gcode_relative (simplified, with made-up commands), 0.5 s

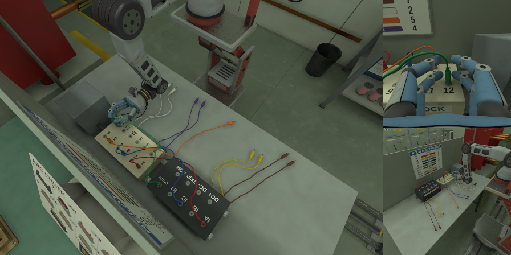R 753 4 114, 100 0 1, 0 -100 0, 17, tips 18 -18 146, 18 15 146, -18 16 146, -18 -16 146. Base. Camera 862 500 830, -36 -28 -89, -64 77 1

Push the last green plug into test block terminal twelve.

G91 G1 X0.0 Y0.0 Z0.0 A0.0 B0.0 C0.0 S13.6
M100 (thumb) 0.0 4.2 -0.1
M100 (index) 0.0 -5.3 0.7
M100 (middle) 0.0 -2.7 0.2
M100 (ring) 0.0 5.2 0.3
